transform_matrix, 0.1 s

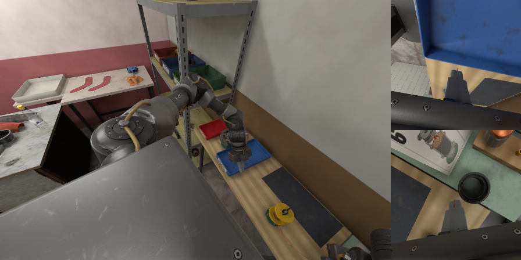R 435 -214 906, 19 -15 -97, -82 -56 -7, 0. L 477 195 880, -7 -49 -87, 99 -17 2, 0. Base. Camera 95 66 1532, 38 57 -73, 83 -55 0
right matrix: 0.532 -0.825 0.191 0.435 -0.814 -0.561 -0.152 -0.214 0.232 -0.075 -0.970 0.906; gripper: 0.000
left matrix: 0.156 0.986 -0.066 0.477 0.854 -0.168 -0.493 0.195 -0.497 0.021 -0.867 0.880; gripper: 0.000
base: 0.000 0.000 0.000

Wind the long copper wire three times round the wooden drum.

right matrix: 0.839 -0.479 0.258 0.486 -0.450 -0.878 -0.166 -0.199 0.306 0.023 -0.952 0.904
left matrix: 0.156 0.986 -0.066 0.477 0.854 -0.168 -0.493 0.196 -0.497 0.020 -0.867 0.880
